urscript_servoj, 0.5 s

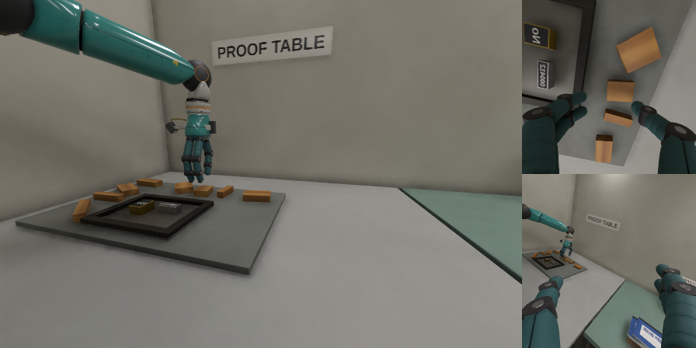R joints 17 62 36 131 116 -57 59, 355 -231 1268, 52 85 -7, 82 -47 33, 126, tips 0 -75 146, 12 74 147, -12 74 147. L joints 84 96 -88 85 -73 79 45, 412 538 978, -2 -2 -100, 76 65 -3, 62, tips 0 41 146, 12 -39 146, -12 -39 146. Torso joints 486. Base. Head 46 13. Camera 173 67 1095, 68 70 -23, 72 -70 0
servoj([0.2906, 1.0808, 0.6219, 2.2910, 2.0224, -1.0011, 1.0277]) # right
rq_move(0) # right
set_thumb([0.000, -0.075, 0.146]) # right
set_index([0.012, 0.074, 0.147]) # right
set_middle([-0.012, 0.074, 0.147]) # right
servoj([1.4628, 1.6817, -1.5299, 1.4870, -1.2782, 1.3730, 0.7826]) # left
rq_move(129) # left
set_thumb([0.000, 0.041, 0.146]) # left
set_index([0.012, -0.039, 0.146]) # left
set_middle([-0.012, -0.039, 0.146]) # left
set_torso([0.486])
set_base([0.000, 0.000, 0.0000])
set_head([0.8013, 0.2340])

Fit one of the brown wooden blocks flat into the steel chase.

servoj([0.2888, 1.0795, 0.6229, 2.2915, 2.0228, -1.0019, 1.0273]) # right
servoj([1.3893, 1.6105, -1.5477, 1.3697, -1.2670, 1.3107, 0.7099]) # left
rq_move(128) # left
set_base([0.000, 0.000, -0.0001])
